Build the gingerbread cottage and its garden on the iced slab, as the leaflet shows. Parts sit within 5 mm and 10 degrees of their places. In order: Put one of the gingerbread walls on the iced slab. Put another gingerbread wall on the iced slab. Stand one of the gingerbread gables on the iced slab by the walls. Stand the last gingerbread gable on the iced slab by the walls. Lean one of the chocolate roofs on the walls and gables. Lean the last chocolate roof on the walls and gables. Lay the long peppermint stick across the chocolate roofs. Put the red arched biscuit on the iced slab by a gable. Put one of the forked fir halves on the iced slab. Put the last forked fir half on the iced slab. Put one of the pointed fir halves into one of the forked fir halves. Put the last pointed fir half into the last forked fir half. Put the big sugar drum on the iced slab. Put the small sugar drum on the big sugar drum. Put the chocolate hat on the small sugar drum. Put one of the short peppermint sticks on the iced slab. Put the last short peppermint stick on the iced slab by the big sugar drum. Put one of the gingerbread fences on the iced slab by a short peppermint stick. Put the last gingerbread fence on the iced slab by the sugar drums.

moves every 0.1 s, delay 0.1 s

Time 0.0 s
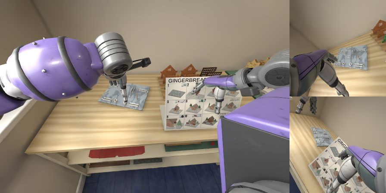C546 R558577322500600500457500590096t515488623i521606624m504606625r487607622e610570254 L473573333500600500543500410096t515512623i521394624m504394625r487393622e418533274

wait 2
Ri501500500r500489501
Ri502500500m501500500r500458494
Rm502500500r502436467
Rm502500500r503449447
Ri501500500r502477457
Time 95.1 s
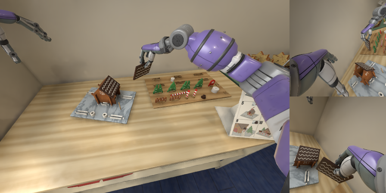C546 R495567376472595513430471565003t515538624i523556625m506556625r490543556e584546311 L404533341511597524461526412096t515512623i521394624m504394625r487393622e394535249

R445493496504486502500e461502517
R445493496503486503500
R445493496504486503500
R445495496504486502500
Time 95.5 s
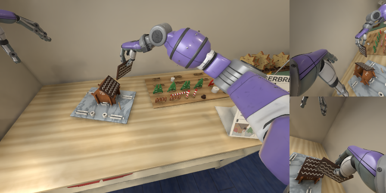C546 R471564374467594511419465548003t515538624i523556625m506557625r490543556e567547318 L404533341511597524461526412096t515512623i521394624m504394625r487393622e394535249

R446498496504486502500
R446502495504486503500
R448510496504487503500
R453521497503489502500
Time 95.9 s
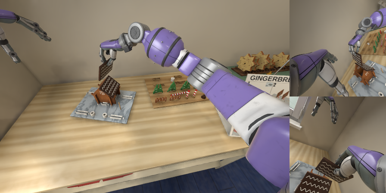C546 R448563372461592508412461527003t514538624i523556625m506557625r490543556e546548322 L404533341511597524461526412096t515512623i521394624m504394625r487393622e394535249

R464533497502491501500
R477540498502494501500
R491536500
R497526500
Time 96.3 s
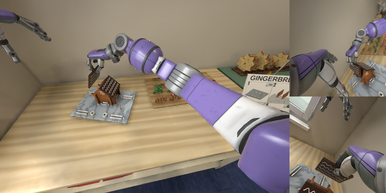C546 R432575371459591506410458514003t514538624i523556625m506557625r490543556e529552319 L404533341511597524461526412096t515512623i521394624m504394625r487393622e394535249

R500512501
R500505500
hold
hold
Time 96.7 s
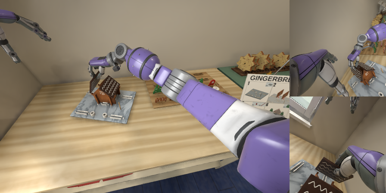C546 R431583371458591506410458513003t514538624i523556625m506557625r490543556e527555317 L404533341511597524461526412096t515512623i521394624m504394625r487393622e394535249

hold
R501501500500501501500e504499501
R501503500500502502500
R502504500500502503500
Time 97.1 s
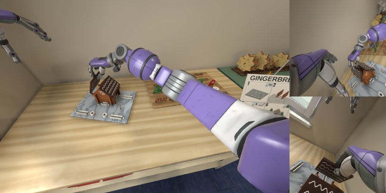C546 R431583371458590507411457514003t514538624i523556625m506557625r490543556e527555317 L404533341511597524461526412096t515512623i521394624m504394625r487393622e394535249

R501505499500501503500
R501506499
R500507500
R500507500
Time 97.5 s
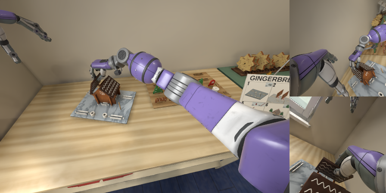C546 R432586371455589507412454515003t514538624i523556625m506557625r490543556e529558317 L404533341511597524461526412096t515512623i521394624m504394625r487393622e394535249

R500507500
R500505500
hold
hold
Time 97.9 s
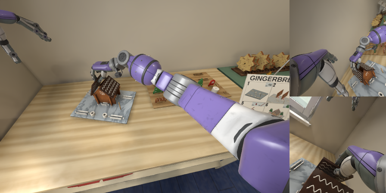C546 R432588371455589507412454515003t514538624i523556625m506557625r490543556e529559316 L404533341511597524461526412096t515512623i521394624m504394625r487393622e394535249

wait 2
Rt501508497i500496498m500496498
Rt501500500i500499500m500499500
Rt500499500i500501500m500501500
Rt500499500i499502500m500502500
Rt500499500i500503500m500503500
Rt500498500i500503500m500503500
Rt500495500i500504500m500504500r500498504
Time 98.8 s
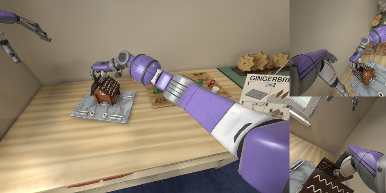C546 R432588371455589507412454515008t515536624i523559625m506559625r490543556e529559316 L404533341511597524461526412096t515512623i521394624m504394625r487393622e394535249

Rt500496500i500503500r500497506
Rr500498508
Ri501501500
R501499500r500500504
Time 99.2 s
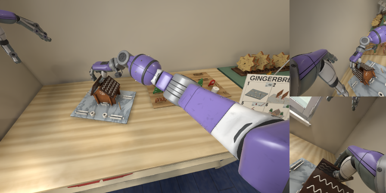C546 R432588371455589507412454515016t515531625i523562625m506563625r490540563e529559316 L404533341511597524461526412096t515512623i521394624m504394625r487393622e394535249

R504496499
R506494499r500500502
R507494499
R507495499
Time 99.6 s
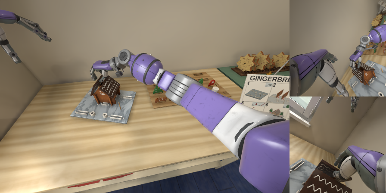C546 R433586371455589507412454516016t515531625i524562625m506563625r490540566e531559317 L404533341511597524461526412096t515512623i521394624m504394625r487393622e394535249

R507495499
R509492499
R511486498
R518482499500502500500t500498500i500502500m500502500
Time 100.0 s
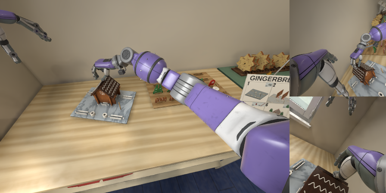C546 R436584370455589507412454516016t515531625i524562625m506563625r490541566e535559317 L404533341511597524461526412096t515512623i521394624m504394625r487393622e394535249

R528481500499505499500
R539488502498509498500
R548498503497512497500e550496498
R552507503496514497500
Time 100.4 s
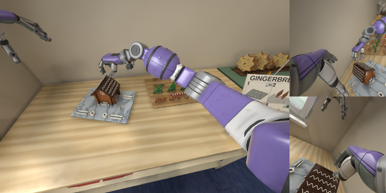C546 R450577371458590510414456525020t514529625i524564625m506565625r490541566e548557319 L404533341511597524461526412096t515512623i521394624m504394625r487393622e394535249

R553510504496514497500
R553510504497514496500
R554510504497515496500
R553510504496514496500
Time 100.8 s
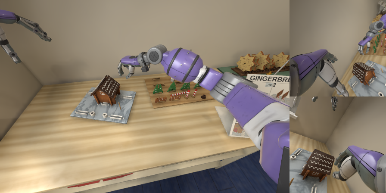C546 R473581372465592515419462545020t514529625i524564625m506565625r490541566e569556315 L404533341511597524461526412096t515512623i521394624m504394625r487393622e394535249

R553510504496514496500
R553510504497515496500
R554510504497515496500
R553509505497514497500e531485483
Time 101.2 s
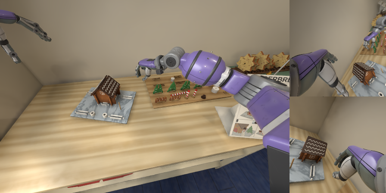C546 R496585374473595517429469563020t514529625i524564625m506565625r490541566e584554308 L404533341511597524461526412096t515512623i521394624m504394625r487393622e394535249

R552510505497514497500
R553510504496514496500
R554510504496515496500
R553510504497514496500
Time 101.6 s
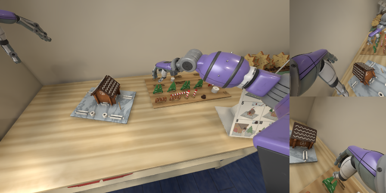C546 R516589376480597517441474576020t514529625i524564625m506565625r490541566e597548300 L404533341511597524461526412096t515512623i521394624m504394625r487393622e394535249

R552511504497514496500
R552512505497514496500
R553515505497515496500
R549519505497514497500
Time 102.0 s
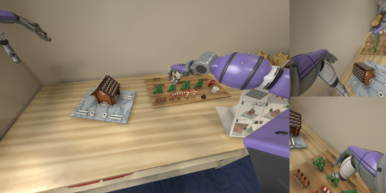C546 R542595378490598516459481589020t514529625i524564625m506565625r490541566e605542294 L404533341511597524461526412096t515512623i521394624m504394625r487393622e394535249

R543524504497512497500
R531526503498508497500
R516524501499504498500
R504517500
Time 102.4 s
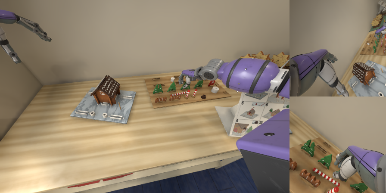C546 R558604380496599513472486595020t514529625i524564625m506565625r490541566e608540290 L404533341511597524461526412096t515512623i521394624m504394625r487393622e394535249

R500508500
hold
hold
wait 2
R499508499
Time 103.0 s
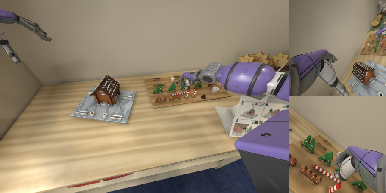C546 R558608380496599513473486595020t514529625i524564625m506565625r490541566e607541291 L404533341511597524461526412096t515512623i521394624m504394625r487393622e394535249

R499517499
R499525499
R499526500t501499500i500501500m500501500
R500522500
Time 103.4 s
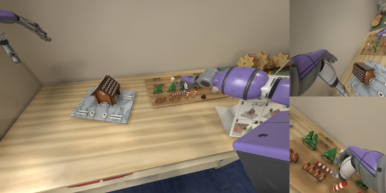C546 R558615379496599513473486595020t514529625i524564625m506565625r490541566e606544291 L404533341511597524461526412096t515512623i521394624m504394625r487393622e394535249

R500515500
R500508499
hold
Rt500499500
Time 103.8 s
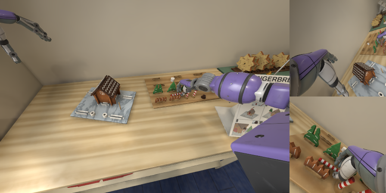C545 R558620379496599513473486595021t515529624i524565625m506566625r490541566e605548292 L404533341511597524461526412096t515512623i521394624m504394625r487393622e394535249

Rt500502500i500497500m500497500
Rt500504500i500495500m500495500
Ri500495500m500495500
Rt500504500i500495500m500494500
R500502501t500504500i500495500m500495500
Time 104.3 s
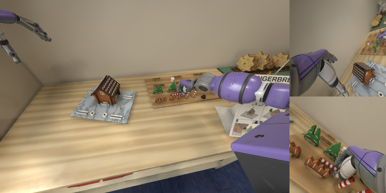C545 R558620379496599513473486595016t515531624i524562625m506562626r490541566e605548292 L404533341511597524461526412096t515512623i521394624m504394625r487393622e394535249

Rt500504500i500495500m500494500
Rt500504500i500494500m500494500
Rt500501499i499499499m500499499
Rt501506498i499498499m500498498r500500499
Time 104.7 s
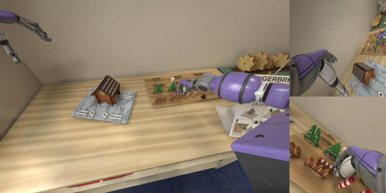C545 R558620379496599513473486595007t515534625i524556626m506556626r490541566e605548292 L404533341511597524461526412096t515512623i521394624m504394625r487393622e394535249

Rt501511496i499496498m500497497r500500497
R500500500t501513496i499495498m499495497
R500492500t501511497m499495498r500500497
R500480500r500500497
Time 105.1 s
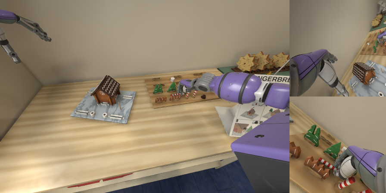C546 R558620379496599513473486595005t515535624i524556625m507556625r490541564e605548292 L404533341511597524461526412096t515512623i521394624m504394625r487393622e394535249

R498465500i499495498
R494456499500499501500r500500497
R486453499500496501500
R477456499500493500500r500501497
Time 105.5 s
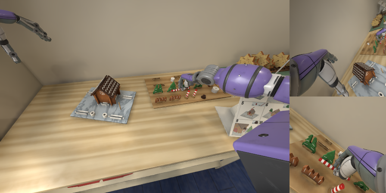C546 R557607379496599514472486595005t515535624i524556625m506556625r490541561e607542291 L404533341511597524461526412096t515512623i521394624m504394625r487393622e394535249

R466462498500491500500e494497509
R459470498500489500500
R454478498500487500500r500501498
R451485497500486500500
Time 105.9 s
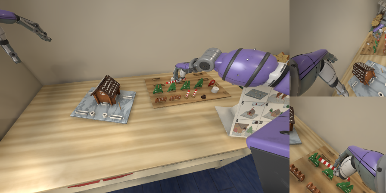C546 R543591378494599513460485591005t515535624i524556625m506556625r490542558e605540294 L404533341511597524461526412096t515512623i521394624m504394625r487393622e394535249

R449491497500486500500
R447495497500485500500
R447497497500485500500
R449497497500485501500
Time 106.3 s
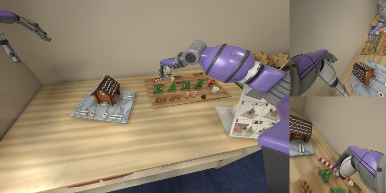C546 R522586377492599512442486580005t515535624i524556625m506556625r490542556e596547302 L404533341511597524461526412096t515512623i521394624m504394625r487393622e394535249

R448497497500486501500e468508520
R448497497500486500500
R447497497500485500500
R448498497500485500500
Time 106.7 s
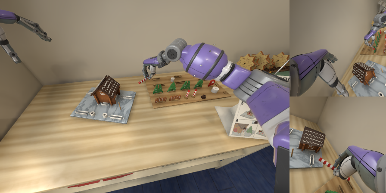C546 R500585376489599509426486566005t515535624i524556625m506556625r490542556e581551311 L404533341511597524461526412096t515512623i521394624m504394625r487393622e394535249

R447496497500485500500
R447496496500486500500
R448497497501486501500
R448498497501486501500
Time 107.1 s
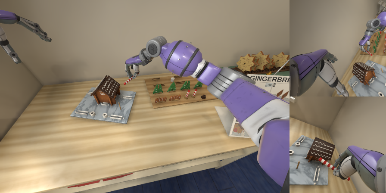C546 R477584374488599507414486549005t515535624i524556625m506556625r490542556e564553318 L404533341511597524461526412096t515512623i521394624m504394625r487393622e394535249

R449497497500486500500
R448497497500486500500
R449497497501486500500
R454498497501487500500
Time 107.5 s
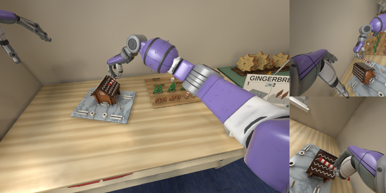C546 R455583372487599504406486530005t515535624i524556625m506556625r490542556e542552321 L404533341511597524461526412096t515512623i521394624m504394625r487393622e394535249

R466501498500490500500
R479505499500494500500
R491505500
R497502500
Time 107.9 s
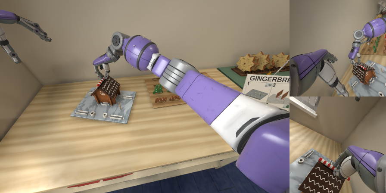C546 R440583371486599502402486515005t515535624i524556625m506556625r490542556e523547319 L404533341511597524461526412096t515512623i521394624m504394625r487393622e394535249

R500500500
hold
hold
R500501500500499500500
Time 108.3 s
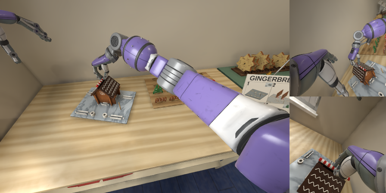C546 R440584371486599502402486515005t515535624i524556625m506556625r490542556e522547319 L404533341511597524461526412096t515512623i521394624m504394625r487393622e394535249

R500502500499498501500
R499502500498497501500
R499504500498498500500
R499506500t500511497r500501500
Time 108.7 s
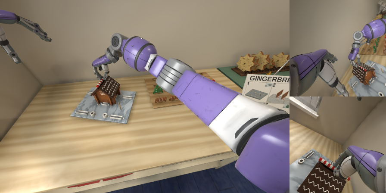C546 R439585371485599500402485512005t515535624i524556625m506556625r490542556e521547318 L404533341511597524461526412096t515512623i521394624m504394625r487393622e394535249

R500507500
hold
hold
hold
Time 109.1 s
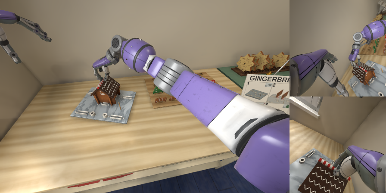C546 R439587371486599499402486512005t514535624i524556625m506556625r490543556e520547318 L404533341511597524461526412096t515512623i521394624m504394625r487393622e394535249

hold
R500501500
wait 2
Rt500505498i500498499m500498499
Rt500501500i500499500m500499500
Rt500499500i500501500m500501500
Rt500499500i500502500m500502500
Rt500498500i500503500m500503500
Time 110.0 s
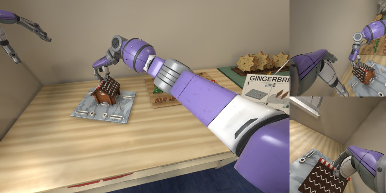C546 R439587371486599499402486512008t514534625i524557625m506556625r490543556e520547318 L404533341511597524461526412096t515512623i521394624m504394625r487393622e394535249

Rt500497500i500503500m500503500
Rt500493500i500507500m500508500r500498504
Rr500499505
Rt501497500i500505500r500499505
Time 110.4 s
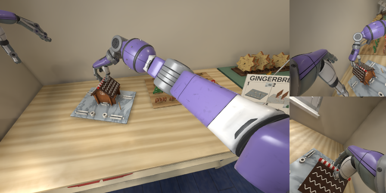C546 R439587371486599499402486512015t514531625i524560625m506560625r490543557e520547318 L404533341511597524461526412096t515512623i521394624m504394625r487393622e394535249

Rr500499505
R500495500r500499504
R500486500r500499504
R500479500
